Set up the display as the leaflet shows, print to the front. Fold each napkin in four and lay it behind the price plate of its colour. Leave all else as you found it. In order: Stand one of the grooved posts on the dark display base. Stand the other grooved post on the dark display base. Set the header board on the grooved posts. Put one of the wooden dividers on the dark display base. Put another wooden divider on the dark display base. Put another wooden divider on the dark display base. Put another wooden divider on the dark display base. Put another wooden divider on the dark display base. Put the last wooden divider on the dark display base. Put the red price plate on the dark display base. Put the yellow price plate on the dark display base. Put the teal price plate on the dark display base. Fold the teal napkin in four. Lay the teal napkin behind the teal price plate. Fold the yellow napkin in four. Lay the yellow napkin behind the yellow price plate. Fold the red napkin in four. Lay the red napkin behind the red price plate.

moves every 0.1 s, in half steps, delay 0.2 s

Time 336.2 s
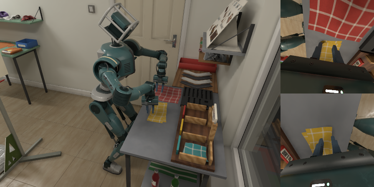C532 R520704515504600505401504510026e478629452 L543698579496599486595500469037e551651661

R529508491496472501500 L537494557
R530510490497470499500 L537494557
R530510490497470499500 L537494557
R530508490497470499500 L538494559
R530508490496470499500 L538492559498500501500
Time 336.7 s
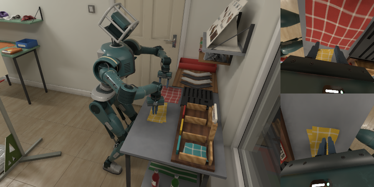C532 R528705513500600503401500486003e484629455 L553696594496599486595500469050e545646676

R529508491497472499500 L537492557
R527508491497474499500 L536494553
R521506493497480499500 L529494545
R515504495497486499500 L521496531
R508502498500492500500 L512498517
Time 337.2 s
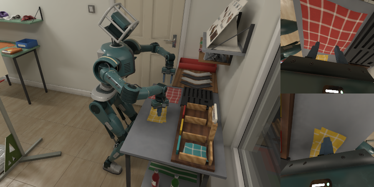C532 R535707510500600501408500461000e488629457 L562694610495599486595500469050e537642687

hold
R500500500500500500500 L501500502
Re502494499
hold
hold
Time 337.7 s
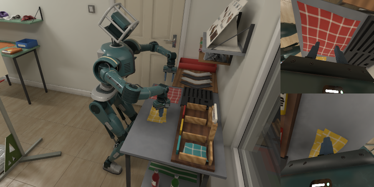C532 R537708510500600500411500454000e489629458 L565693614495599486595500469050e535641689

hold
hold
R500504500
R501512502
R501522502
R503528501
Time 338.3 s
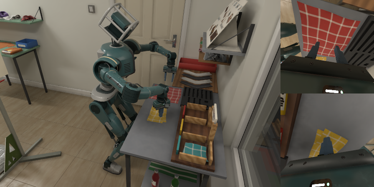C532 R537708510500600500411500454000e489629458 L565693614495599486595500469050e535641689

R503532501
R503532501
R500524500
R500516500
hold
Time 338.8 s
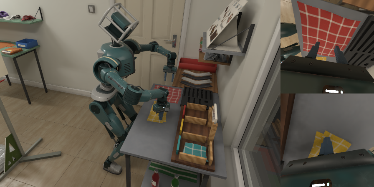C532 R538716510500600500411500454000e491632459 L565693614495599486595500469050e535641689

R501502502
hold
R500500500
hold
R500502500
hold
R500504500
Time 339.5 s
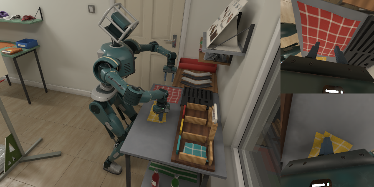C532 R538717510500600500411500454000e491634459 L565693614495599486595500469050e535641689

hold
R500504500
hold
R500504500
R500504500
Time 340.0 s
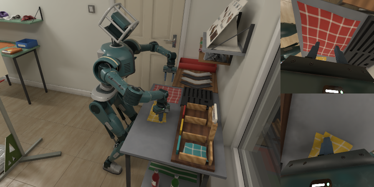C532 R538718510500600500411500454000e491634460 L565693614495599486595500469050e535641689

R503504501
R507504502
R511504503
R511502503
R511502503
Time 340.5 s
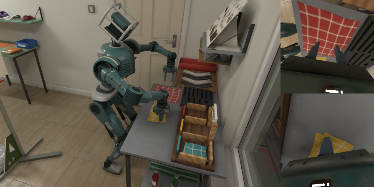C532 R538719511500600500411500454000e492634460 L565693614495599486595500469050e535641689

R512502505
R512502505
R511502503
R511502503
R511502503
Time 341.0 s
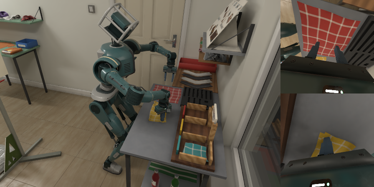C532 R541719512500600500411500454000e494635462 L565693614495599486595500469050e535641689

R511502503
R511502503
hold
hold
hold
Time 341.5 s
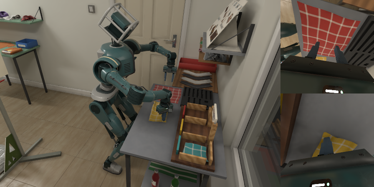C532 R544719512500600500411500454000e496635463 L565693614495599486595500469050e535641689

R501494502
R501484504
R501474510500496500500
R502468518500488500540
R500472532500480500540
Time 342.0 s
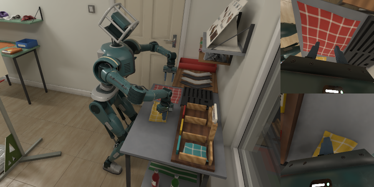C532 R544717513500600500411500454000e496634463 L565693614495599486595500469050e535641689

R500482538498474501540
R498490545498468501540
R496494547498466501534
R497496549500464500500
R498496547500464500500
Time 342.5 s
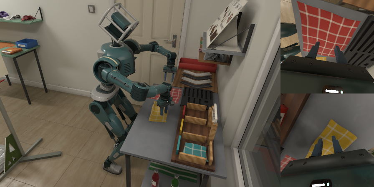C532 R544711522500600499423499436035e500632466 L565693614495599486595500469050e535641689

R496496547500464500500
R496496547500466500500
R499496549498466501500
R499496549498466501500
R499496549500464500500
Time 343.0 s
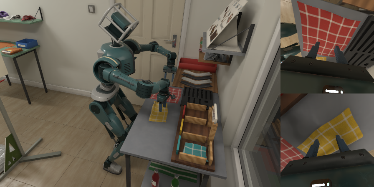C532 R543710535500600499448499415056e507632473 L565693614495599486595500469050e535641689

R496496547500464500500
R496498547500466500500
R499498549498468501500
R501506550498474501500
R504514551500480500500
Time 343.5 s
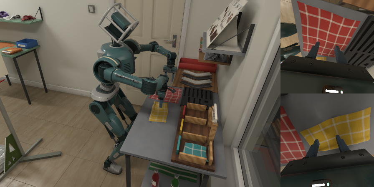C532 R543709547500600498477498403056e513632482 L565693614495599486595500469050e535641689

R506522551500488500500e520512544
R507526548500494500500e519514544
R506522538e513514534
R504516524e507512521
R503508510e502506508
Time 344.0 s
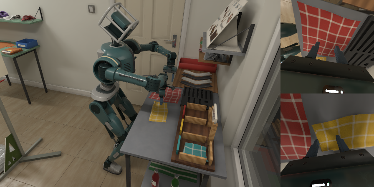C532 R544714560500600497491497400056e519634494 L565693614495599486595500469050e535640689

Re500500500
hold
hold
R500504500
R500510500
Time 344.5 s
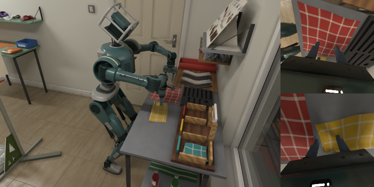C532 R545716562500600498490498400056e520636497 L565693614495599486595500469050e535641689

R500512500
R500510500
hold
hold
hold
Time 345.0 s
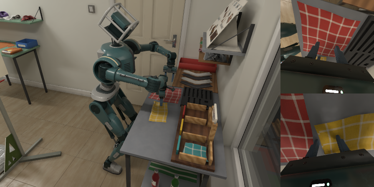C532 R545718562500600497490497400056e520637498 L565693614495599486595500469050e535641689

R500502500
R500504500
R500506500
R500506500
R500508500
R500508500
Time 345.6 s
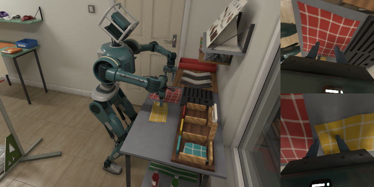C532 R545719562500600497490497400056e520638498 L565693614495599486595500469050e535641689

R500508500
hold
hold
R500506500
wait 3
R499506498
R499506496500500500495
R500506494
R499506492500500500491
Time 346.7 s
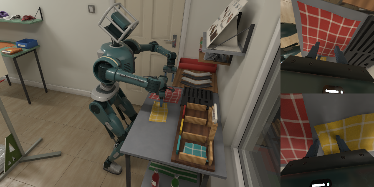C532 R545719562500600497490497400056e520638498 L565693614495599486595500469050e535641689

R499506492500500500492
R500504494500500500492
R500506494
R498506494500500500496
R499506492
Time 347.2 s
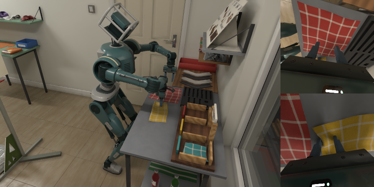C532 R544719561500600497490497401039e520638497 L565693614495599486595500469050e535641689

R500506494498500501495
R499506492
R500506494
hold
hold
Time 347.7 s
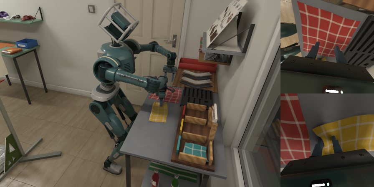C532 R544719560500600496491496401030e520638497 L565693614495599486595500469050e535641689

hold
R500506494497500499492
R499506490496500499500
R499506490496500501491
R499508490496500501500
R499506490496500499496
